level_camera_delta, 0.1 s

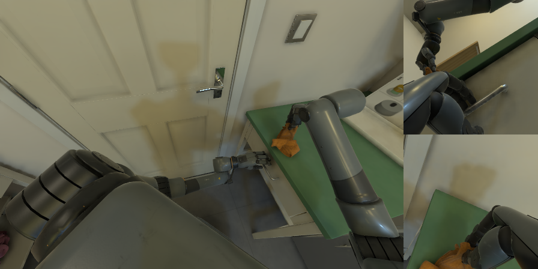R 381 426 398, 1 100 0, 19 0 98, 0, tips 15 35 124, 24 50 125, 6 51 126, -13 47 121. L 316 624 308, 91 42 2, -42 91 -2, 36, tips 17 -20 123, 26 -73 124, 6 -73 124, -15 -72 121. Base. Camera 1338, 0 78 63, 100 0 0

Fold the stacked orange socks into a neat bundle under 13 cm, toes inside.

R508516531500498500500t505531486i499483493m500489494r500500500 L504500500500501501501t500500500i500500500m500500500r499490501 B500500500
